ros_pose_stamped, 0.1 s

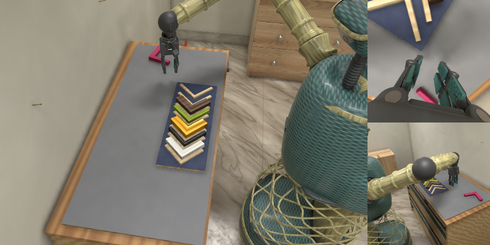R 744 -204 94, 0 1 -100, 92 39 0, 38. Base. Camera 334 986 1102, 19 -64 -74, -96 -28 0
pose: {position: {x: 0.7442, y: -0.2043, z: 0.0939}, orientation: {x: -0.552, y: -0.834, z: -0.002, w: 0.003}}
gripper: {position: 0.0383}
base: {forward: 0.0000, left: 0.0000, turn_left: 0.000}

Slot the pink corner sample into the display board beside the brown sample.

pose: {position: {x: 0.7793, y: -0.2499, z: 0.0929}, orientation: {x: -0.614, y: -0.790, z: 0.000, w: 0.001}}
